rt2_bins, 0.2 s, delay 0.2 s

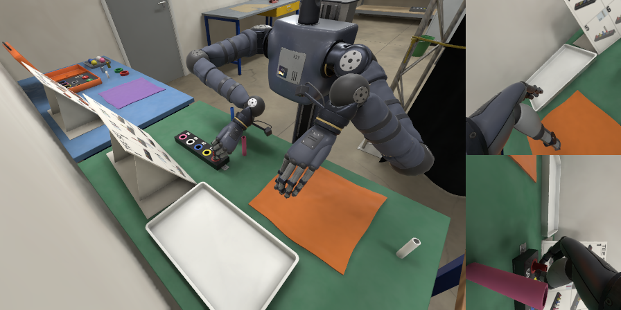R 525 39 869, 46 -53 -71, 76 65 0, 4, tips 17 33 124, 16 59 126, 7 45 62, -10 43 56, -22 42 51. L 474 350 987, 0 0 -100, -100 0 0, 96, tips 15 12 123, 21 -106 124, 4 -106 125, -13 -107 122, -28 -104 102. Base. Camera 794 553 1401, -40 -61 -68, -80 60 -6

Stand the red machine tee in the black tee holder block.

0 128 128 128 128 128 128 255 128 128 128 128 128 128 128 128 128 128 128 128 128 128 128 128 128 128 128 128 128 0 128 128 128 128 128 128 128 128 128 128 128 128 128 128 128 128 128 128
